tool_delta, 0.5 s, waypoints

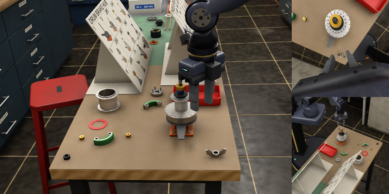R 105 445 765, -1 100 0, 77 1 63, 39. Camera 573, -3 48 88, 100 7 0

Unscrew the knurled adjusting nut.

R545508459500500611500
